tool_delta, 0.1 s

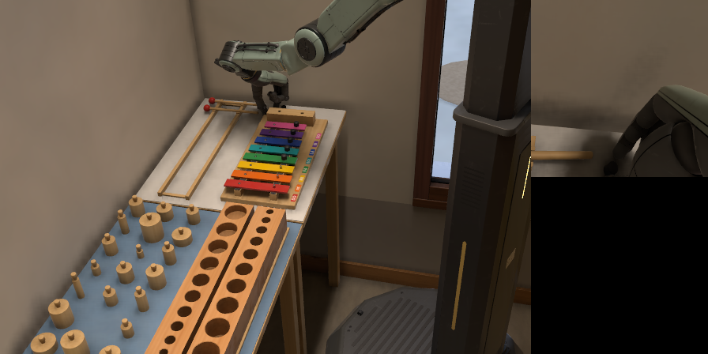R -68 1051 1765, 2 100 1, 77 -2 64, 12, tips 20 34 149, 21 77 150, 8 53 89, -13 48 79. Base. Camera 1814, -5 60 80, 100 8 0

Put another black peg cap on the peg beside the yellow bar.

R500500503500500500495t500503499i500498500m500499500r500500500 B500500500
